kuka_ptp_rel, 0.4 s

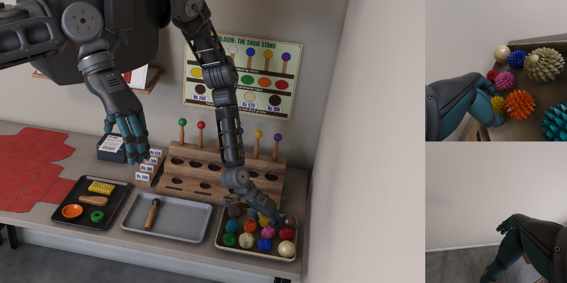R joints 94 68 -76 139 -110 89 -110, 422 -201 668, 0 0 -100, 100 0 0, 96, tips 15 -12 123, 21 106 124, 4 106 125, -13 107 122. L joints -6 38 -46 67 150 46 -91, 299 446 28, -13 36 -92, -94 -35 0, 39, tips 16 -21 125, 22 -74 126, 4 -75 126, -10 -40 66. Torso joints 660. Base. Camera 1091 -641 1170, -60 60 -53, 68 73 7

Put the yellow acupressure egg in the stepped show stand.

R: PTP_REL {A1 -0.02, A2 -0.05, A3 -0.02, A4 0.02, A5 -0.03, A6 -0.01, A7 0.08}
L: PTP_REL {A1 -2.45, A2 3.87, A3 0.96, A4 7.57, A5 2.84, A6 3.14, A7 -2.07}
L: GRIP(24.5)
